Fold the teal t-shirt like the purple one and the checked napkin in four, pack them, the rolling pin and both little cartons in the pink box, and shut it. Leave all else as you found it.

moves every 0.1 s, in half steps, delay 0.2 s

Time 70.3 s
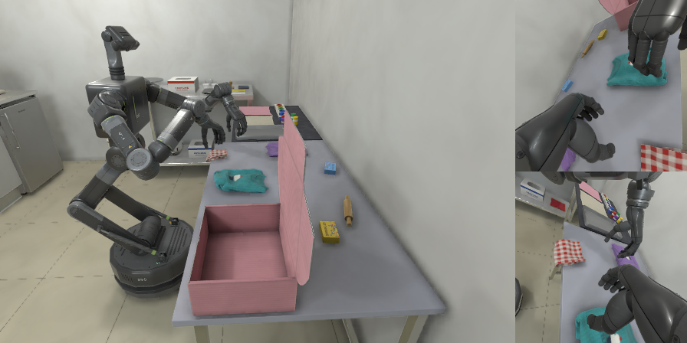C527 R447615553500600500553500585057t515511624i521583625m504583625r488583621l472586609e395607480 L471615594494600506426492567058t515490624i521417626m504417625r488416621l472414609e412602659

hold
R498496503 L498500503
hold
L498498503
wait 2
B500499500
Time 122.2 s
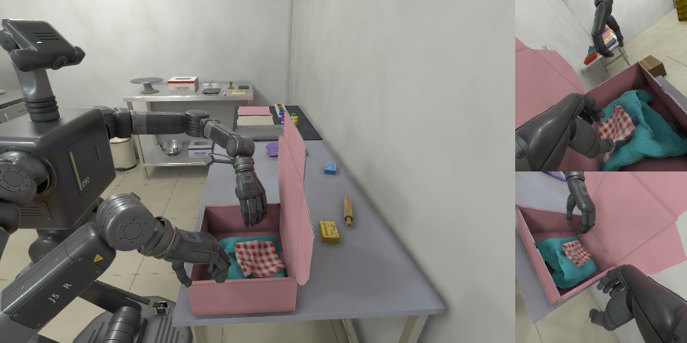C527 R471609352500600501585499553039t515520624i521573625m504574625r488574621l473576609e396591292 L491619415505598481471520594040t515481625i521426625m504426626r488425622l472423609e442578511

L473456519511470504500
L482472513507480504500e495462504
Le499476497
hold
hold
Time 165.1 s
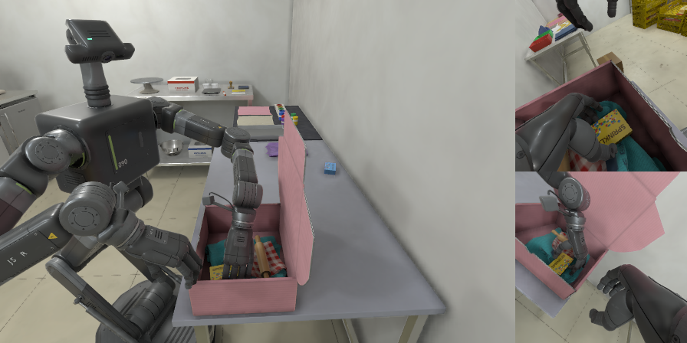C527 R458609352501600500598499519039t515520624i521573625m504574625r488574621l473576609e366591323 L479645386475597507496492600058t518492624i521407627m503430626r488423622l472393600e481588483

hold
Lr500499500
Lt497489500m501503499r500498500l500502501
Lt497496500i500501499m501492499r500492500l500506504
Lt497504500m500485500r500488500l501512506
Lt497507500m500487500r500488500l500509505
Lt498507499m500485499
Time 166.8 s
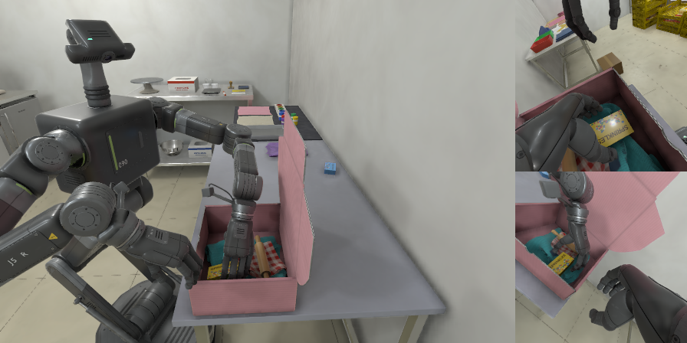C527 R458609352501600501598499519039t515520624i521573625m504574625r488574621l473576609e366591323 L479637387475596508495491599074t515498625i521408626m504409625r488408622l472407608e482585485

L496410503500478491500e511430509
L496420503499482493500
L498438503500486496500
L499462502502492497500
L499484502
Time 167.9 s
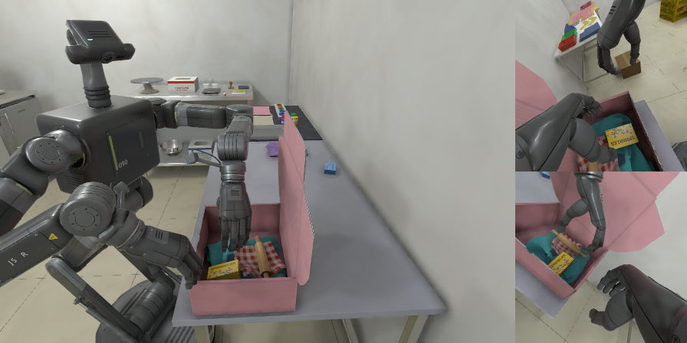C527 R458609352501600501598499519039t515520624i521573625m504574625r488574621l473576609e366591323 L479612387481598504475491597074t515498625i521408626m504409625r488408622l472407608e485566488

hold
L498498503 B500501499
B499509496
L500498504 B497521490
B495536483
B494547477
B494556473
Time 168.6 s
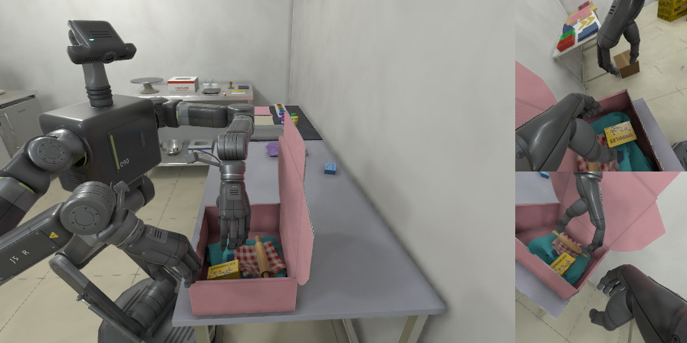C527 R457610355501600501599499517039t515520624i521573625m504574625r488574621l473576609e365591327 L478612390481598505477491597074t515498625i521408626m504409625r488408622l472407608e487567491

B493559471
B493560471
B494555473
B495547477
B495536482
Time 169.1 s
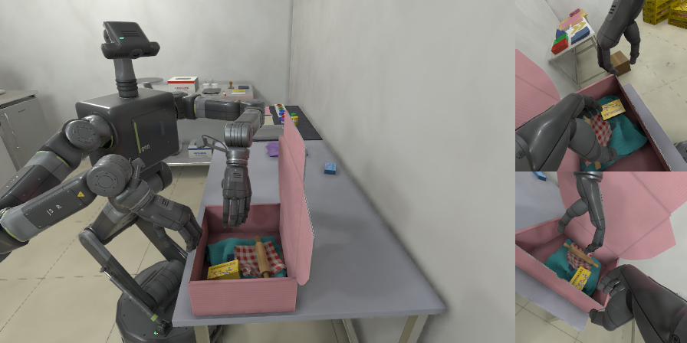C527 R453609380501600500600499507039t515520624i521573625m504574625r488574621l473576609e360591358 L478612412482598506488491599074t515498625i521408626m504409625r488408622l472407608e496567509

B497524488
B499510495
hold
hold
hold
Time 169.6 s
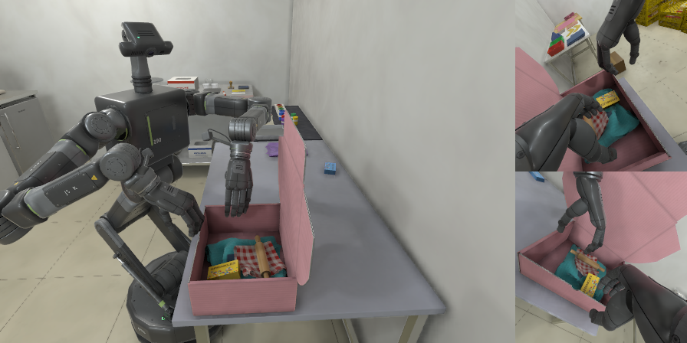C527 R453609391501600500600499502039t515520624i521573625m504574625r488574621l473576609e357591377 L479612422482598507492492599074t515498625i521408626m504409625r488408622l472407608e503567518

hold
hold
hold
hold
hold
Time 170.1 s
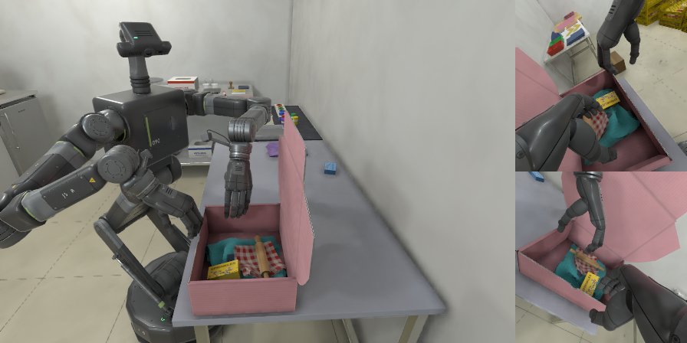C527 R453609390501600500600499502039t515520624i521573625m504574625r488574621l473576609e357591376 L479612421482598507492491599074t515498625i521408626m504409625r488408622l472407608e503567519

hold
L497496530501496498500t500504500i500496500m500496500r500496500l500497499
L497494563501490494500t500507500i500493500m500493500r500493500l500494498
L497494588502486492500
L494494602503482490500
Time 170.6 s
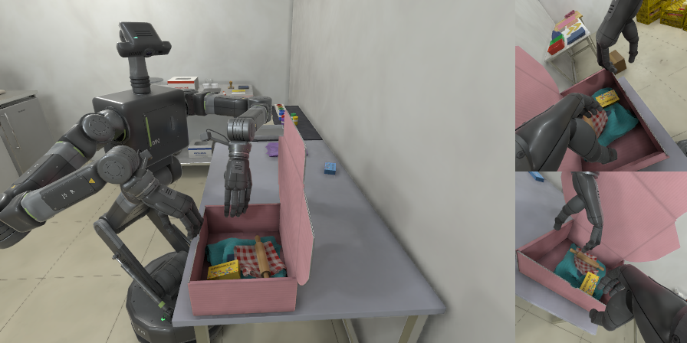C527 R452609389501600501600499502039t515520624i521573625m504574625r488574621l473576609e357591376 L479612424483598507490491599079t515500625i521406626m504406625r487406622l472405607e503566520

L492494608503482490500t500501500
L493494611503482490500e512478585
L496494610503482490500e506476584
L501496608505482491500e502482583
L517498606506480490500e498486586
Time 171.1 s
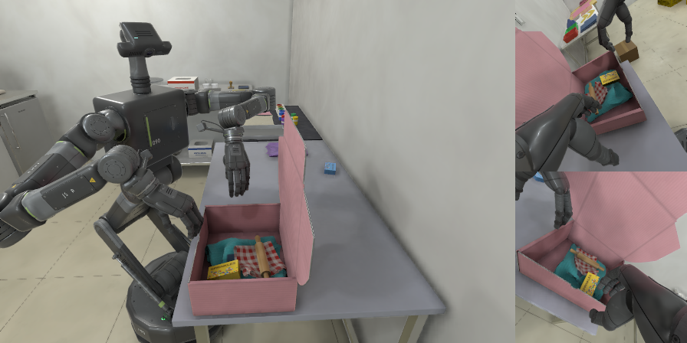C527 R453609390501600500600499502039t515520624i521573625m504574625r488574621l473576609e357591376 L478611451491599507473491596088t515505625i521401626m504402625r487401622l473403606e509561542

L536502600506480490500e493496590
L555504590504480489500e487496593
L569506582503482490500
L573508579505482491500
L573510579505482491500
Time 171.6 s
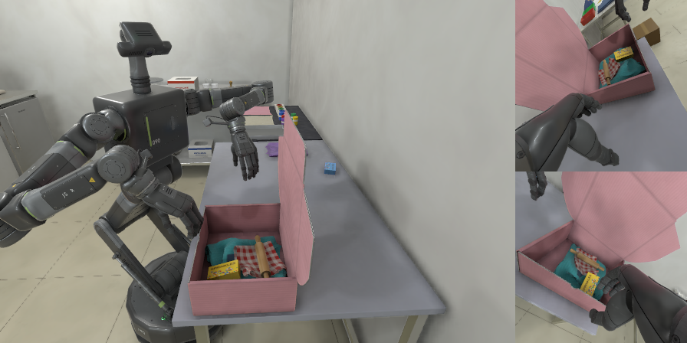C527 R453609389501600500600499502039t515520624i521573625m504574625r488574621l473576609e357591376 L487611478499600509455492589088t515505625i521401626m504402625r487401622l473403606e507559566

L573508578504482489500
L574508576504482489500
L577508571504480489500
L581510568503480490500
L584510563503482490500
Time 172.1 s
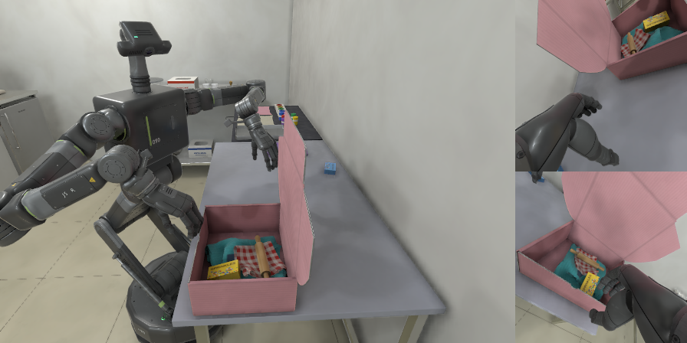C527 R452609390501600500600499502039t515520624i521573625m504574625r488574621l473576609e357591376 L508614498506599513440494580088t515505625i521401626m504402625r487401622l473403606e500562589

L587510562504482489500e476502535
L588510560504482489500e480500528
L586510559504482489500e483504523
L586510559503482490500
L588510560503480490500
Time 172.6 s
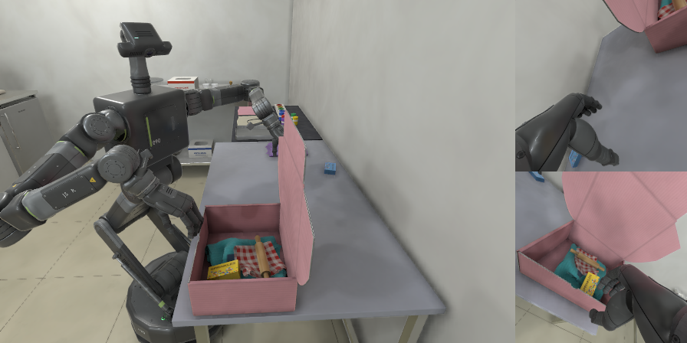C527 R452609390501600500600499502039t515520624i521573625m504574625r488574621l473576609e357591376 L531617515513598517426498568088t515505625i521401626m504402625r487401622l473403606e493564600

L586512559504480489500
L586512559504482489500
L586510559502482488500
L586510559502482488500
L586510559504480489500e507500492
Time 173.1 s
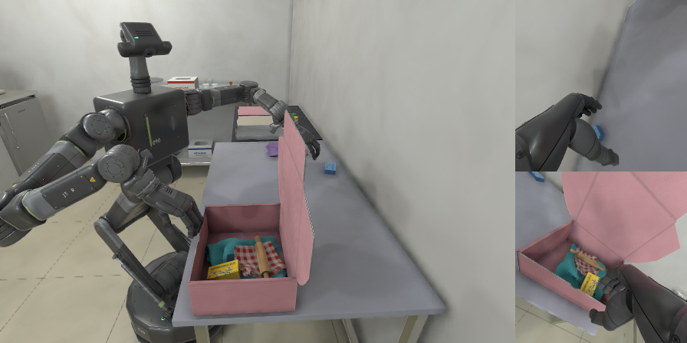C527 R453609390501600500600499502039t515520624i521573625m504574625r488574621l473576609e357591376 L555620531518596523416503554088t515505625i521401626m504402625r487401622l473403606e490566603

L586512559504480489500e514498483
L587510558504482489500
L585516557503482490500
L582528555502486492500
L575538551501494494500
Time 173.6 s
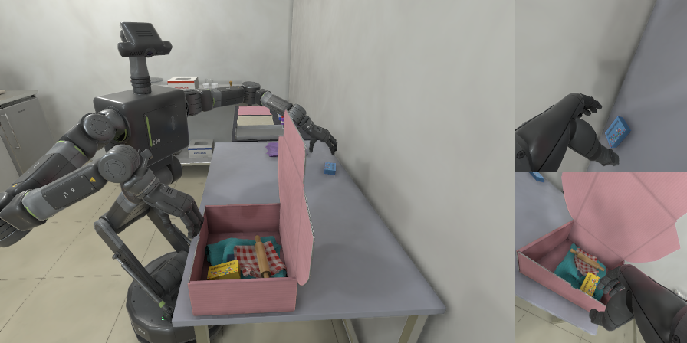C527 R453609390501600500600499502039t515520624i521573625m504574625r488574621l473576609e357591376 L579624548522593530408510538088t515505625i521401626m504402625r487401622l473403606e493566601

L559540542500498496500
L540532527
L521516512
L505502503
hold
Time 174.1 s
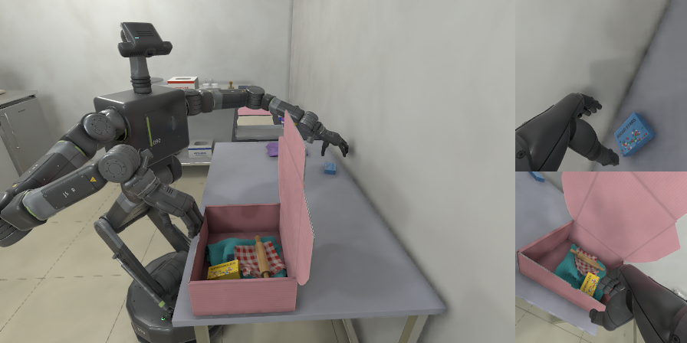C527 R453609390501600500600499502039t515520624i521573625m504574625r488574621l473576609e357591376 L595633559524592532407513533088t515505625i521401626m504402625r487401622l473403606e497571594

hold
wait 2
L498498499
L497498496
hold
hold
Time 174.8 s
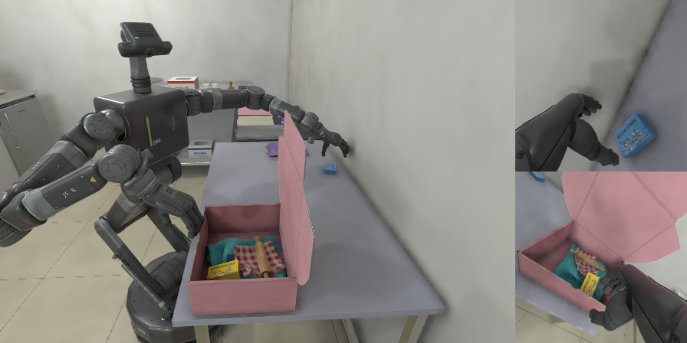C527 R453609390501600500600499502039t515520624i521573625m504574625r488574621l473576609e357591376 L596633559524592532407513533088t515505625i521401626m504402625r487401622l473403606e497571593

hold
L493516501500498500500t500496500i500503500m500505500r500504500l500505502
L487536499500496500500
L485550498i500503499m500505500l500505502
L489550499500498500500t500497499i500503499m500505500r500504500l499506501e506512490
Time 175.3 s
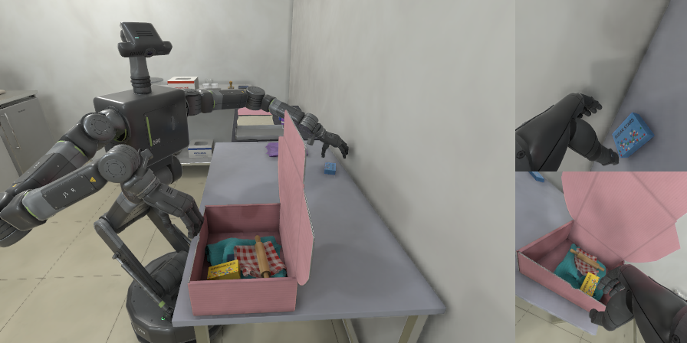C527 R453609390501600500600499502039t515520624i521573625m504574625r488574621l473576609e357591376 L595636559524592532406513533084t515502625i521403626m504404625r488404622l473407608e497572593

L494546499t500497500i500504500m500505500l499504500
L498538499t500496500i500506500m500505500r500504500l500502500
L498530499t500495500i500506500m500505500r500504500
L497520501i500505500m500505500r500504500l499497498
L497510501t500496500i500505500m500505500r500504500l499497498
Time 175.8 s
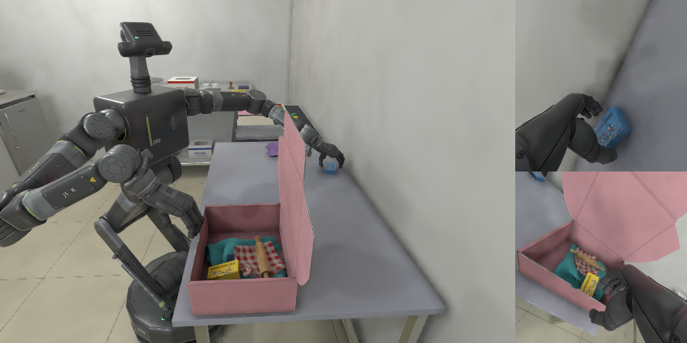C527 R453609390501600500600499502039t515520624i521573625m504574625r488574621l473576609e357591376 L593649558523592532406513531071t515497625i521411625m504412625r488409622l473417611e498576591

Lt500495500i500505500m500505500r500504500l499492498
Lt500495500i500505500m500505500r500504500
Lt500495500i500505500m500505500r500505500
Lt500495500i500505500m500505500r500505500
Lt500496500i500505500m500505500r500505500
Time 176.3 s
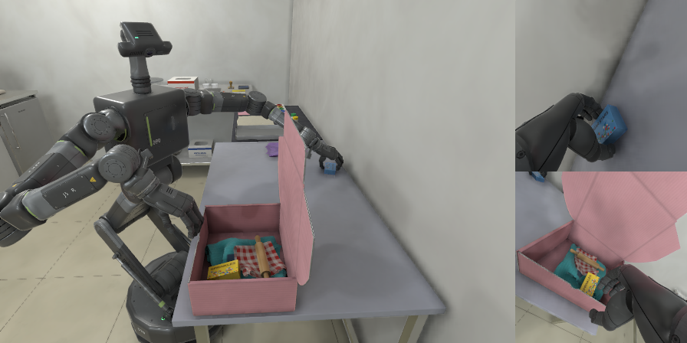C527 R453609390501600500600499502039t515520624i521573625m504574625r488574621l473576609e357591376 L593651558523592532406513531056t515490624i521418625m504420625r488416622l473411609e498577590

Lt500501500i501505500m499500500r500505500
Lt500499500i501500500m500501500r500506500
Lt500494500i500501500r500506500
Lt501488499i500503499m500503499
Lt501487499i499505499
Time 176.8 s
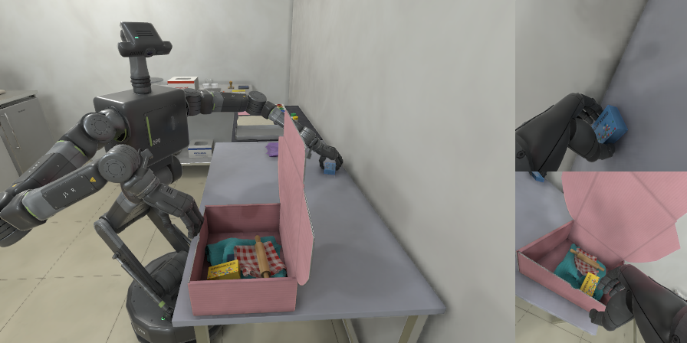C527 R453609390501600500600499502039t515520624i521573625m504574625r488574621l473576609e357591376 L593651558523592532406513531052t515489624i521423625m504423625r488424622l473409609e498577590

Lt501489499m500504499
Lt500489499i500507500m500506499r500502500
hold
hold
L500472500
L498442499
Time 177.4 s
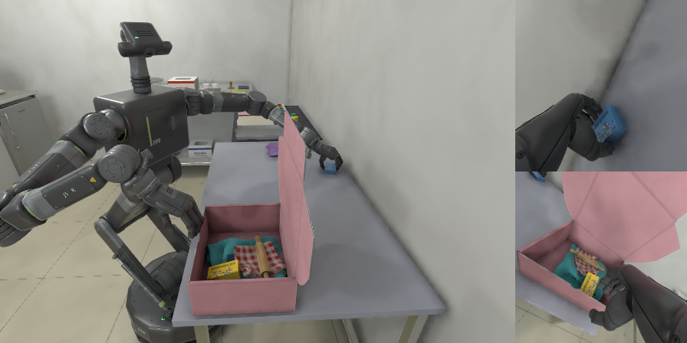C527 R453609390501600500600499502039t515520624i521573625m504574625r488574621l473576609e357591376 L593651558523592532406513531049t515487625i521423626m504423625r488428622l472409609e498577590

L493414496
L484404491
L464414475497502501500
L439436457496504503500e481472530
L425456446497506505500
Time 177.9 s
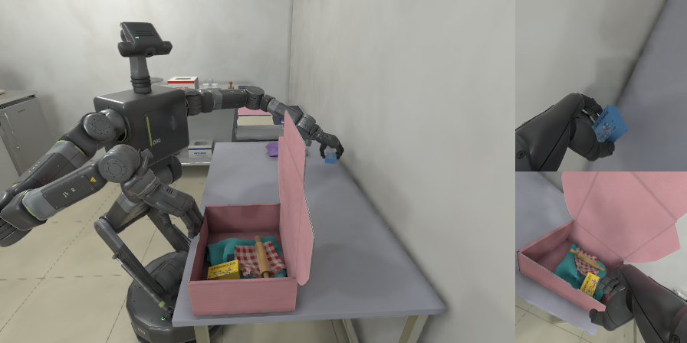C527 R453609390501600500600499502039t515520624i521573625m504574625r488574621l473576609e357591376 L591633557523592532406513531049t515487625i521423626m504423625r488428622l472409609e496571595

L419468441497506505500
L415474439495506504500
L417476440495506504500
L416476442497506505500
L417476440495506504500e500490500
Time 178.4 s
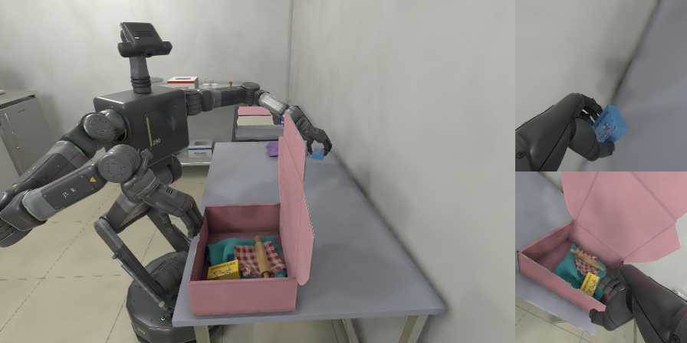C527 R453609390501600500600499502039t515520624i521573625m504574625r488574621l473576609e357591376 L570623542522594527407511536049t515487625i521423626m504423625r488428622l472409609e492567601

L417474440495506504500e504490493
L417476440497506505500e510492487
L416476437497506505500e515490481
L415478439495506504500e516492479
L417474440495508504500e518490471
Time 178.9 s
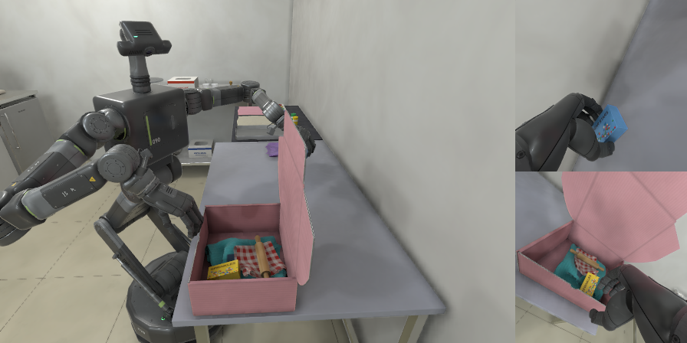C527 R453609390501600500600499502039t515520624i521573625m504574625r488574621l473576609e357590376 L548617526520595523409510541049t515487625i521423626m504423625r488428622l472409609e492565601

L420474442495506504500e522488464
L435478452498504503500
L452486467499504502500
L475492484
hold
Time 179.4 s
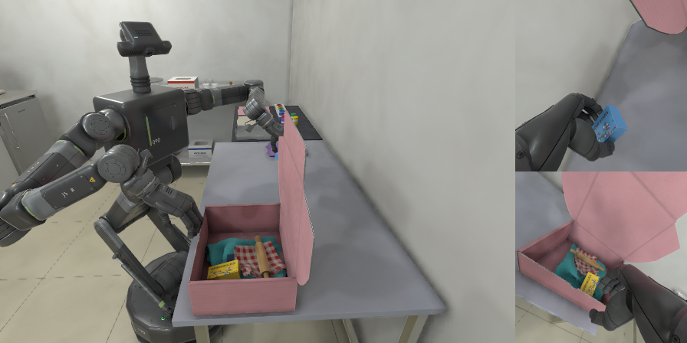C527 R452609390501600500600499502039t515520624i521573625m504574625r488574621l473576609e357591376 L528611511519596519411509545049t515487625i521423626m504423625r488428622l472409609e497563594

L500498500499500502500
hold
hold
B499496503
B498489508
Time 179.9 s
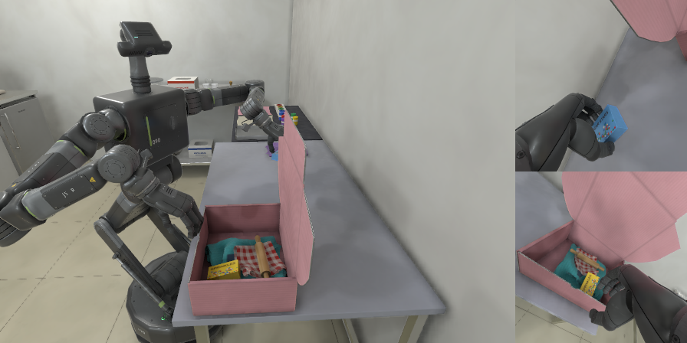C527 R453609390501600500600499502039t515520624i521573625m504574625r488574621l473576609e357591376 L526610510518597518412508546049t515487625i521423626m504423625r488428622l472409609e498562592

B497480513
B496472518
B494464523
B493458528
B493452532
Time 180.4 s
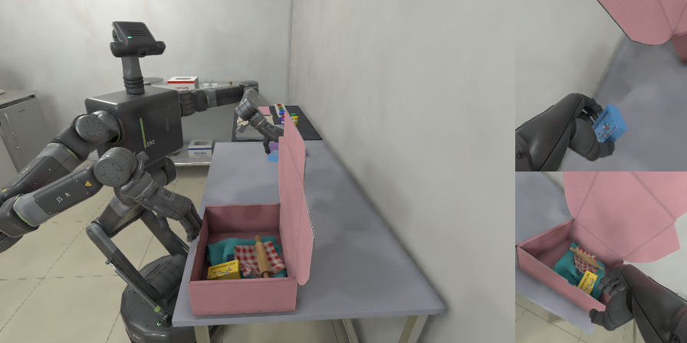C527 R452609385501600500600499507039t515520624i521573625m504574625r488574621l473576609e357591369 L520611508517597519410508542049t515487625i521423626m504423625r488428622l472409609e491562589

B493446536
B492443539
B491439541
B491435543
B491434544
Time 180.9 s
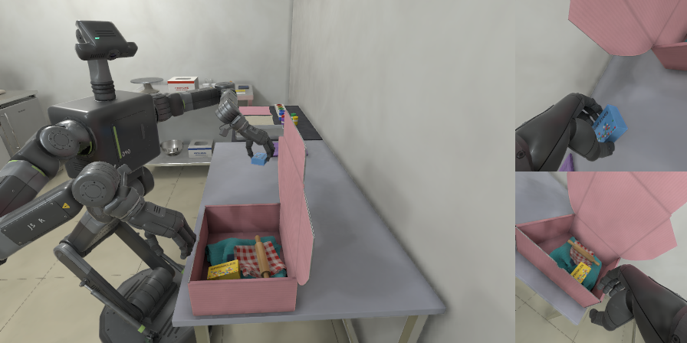C527 R451609370501600500598499520039t515520624i521573625m504574625r488574621l473576609e359591343 L502610501515597521405508530049t515487625i521423626m504423625r488428622l472409609e464562578

B491434544
B491434544
B492435543
B492438541
B492442539
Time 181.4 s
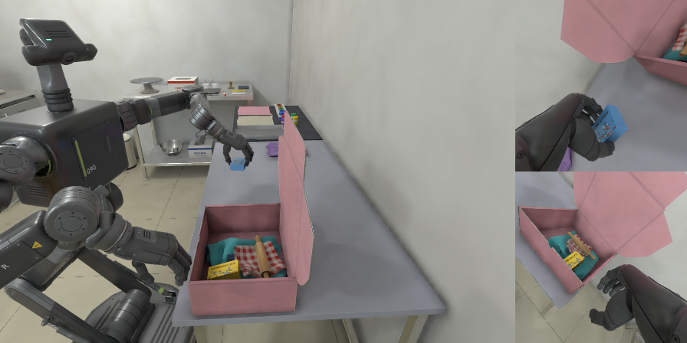C527 R452609351501600501593499536039t515520624i521573625m504574625r488574621l473576609e366591309 L481610488511597523401508514049t515487625i521423626m504423625r488428622l472409609e431562559

L501500503 B492447536
Lt500488499i499506499m501504500 B493452533
B494458528
B495465523
B495472518
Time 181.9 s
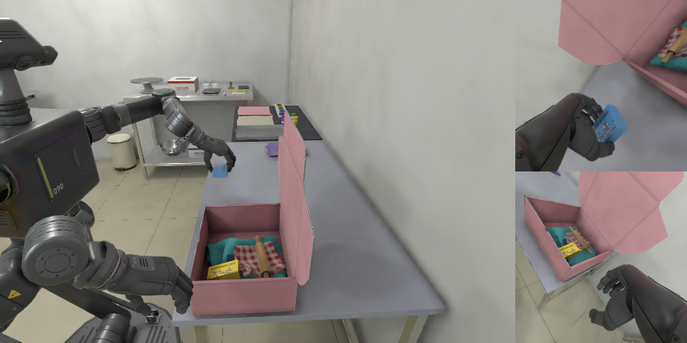C527 R456609335501600501588499548039t515520624i521573625m504574625r488574621l473576609e377591282 L466610475508597525400508500049t515487625i521423626m504423626r488428622l472409609e405562538

B496481514
B498489508
hold
hold
hold
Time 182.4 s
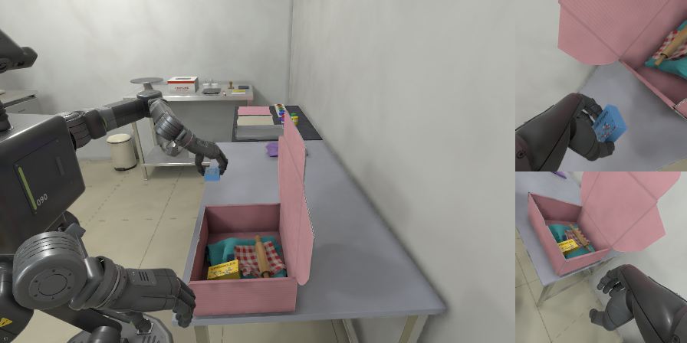C527 R458609329501600501585499553039t515520624i521573625m504574625r488574621l473576609e383591270 L460610470507597525400508495049t515487625i520423626m504423626r488428622l472409609e395562527

hold
hold
R498498499 L506498473
L515498444
L522498419
